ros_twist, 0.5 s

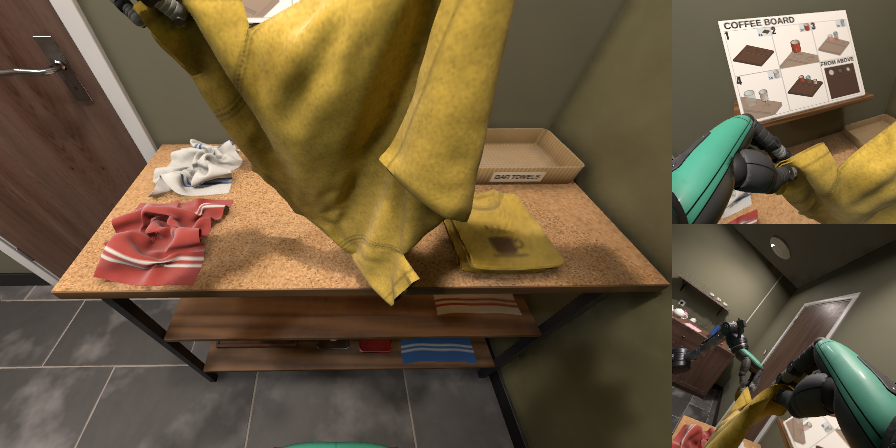R 434 -95 1334, 7 76 -65, 7 65 76, 0, tips 14 41 124, 21 50 126, 5 51 126, -12 47 121, -27 49 109. L 480 150 1207, 20 -56 -80, -97 1 -25, 0, tips 16 -38 125, 21 -51 126, 8 -49 127, -12 -47 122, -28 -48 109. Base. Head 0 38. Camera 158 0 1256, 68 0 -74, 0 -100 0

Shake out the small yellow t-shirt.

right_twist: {linear: {x: 0.008, y: -0.068, z: -0.061}, angular: {x: -0.03, y: 0.00, z: -0.31}}
right_gripper: {position: 0.000}
right_thumb: {thumb_x: 0.000, thumb_y: 0.000, thumb_z: 0.000}
right_index: {index_x: 0.000, index_y: 0.000, index_z: 0.000}
right_middle: {middle_x: 0.000, middle_y: 0.000, middle_z: 0.000}
right_ring: {ring_x: 0.000, ring_y: 0.000, ring_z: 0.000}
right_little: {little_x: 0.000, little_y: 0.000, little_z: 0.000}
left_twist: {linear: {x: -0.032, y: -0.002, z: 0.121}, angular: {x: 0.57, y: -0.20, z: 0.12}}
left_gripper: {position: 0.000}
left_thumb: {thumb_x: 0.000, thumb_y: 0.000, thumb_z: 0.000}
left_index: {index_x: 0.000, index_y: 0.000, index_z: 0.000}
left_middle: {middle_x: 0.000, middle_y: 0.000, middle_z: 0.000}
left_ring: {ring_x: 0.000, ring_y: 0.000, ring_z: 0.000}
left_little: {little_x: 0.000, little_y: 0.000, little_z: 0.000}
cmd_vel: {linear: {x: 0.000, y: 0.000}, angular: {z: 0.000}}
head: {pan: 0.00, tilt: 0.00}
